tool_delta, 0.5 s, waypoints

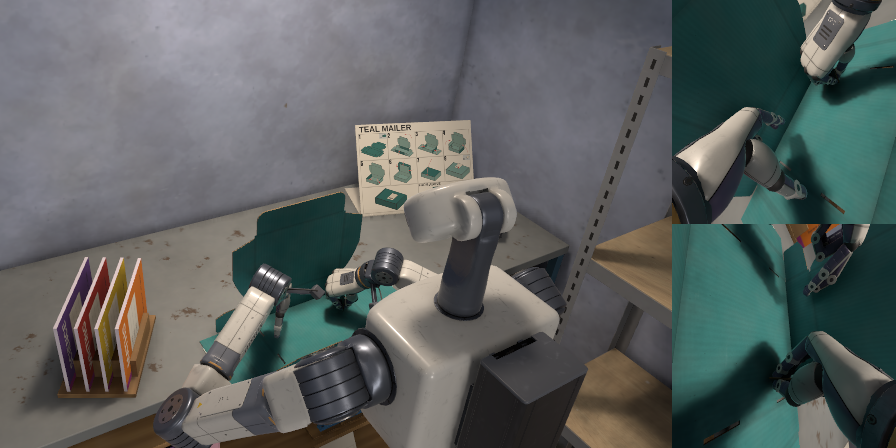R 90 1061 1270, 2 92 39, -100 -1 7, 0, tips 14 30 123, 22 41 122, 6 43 122, -10 43 56, -22 42 51. L -56 1012 1156, 0 100 8, -5 8 -100, 96, tips 15 12 123, 24 -106 124, 7 -106 125, -10 -40 66, -21 -39 60. Base. Camera 1923, 4 54 84, 100 -8 0

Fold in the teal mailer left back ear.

R505499511501502500500t506539481i495487492m498485491r500500500l501499501 L400562474511499480500t500500500i500499500m500500500r500500500l501500499 B500500500
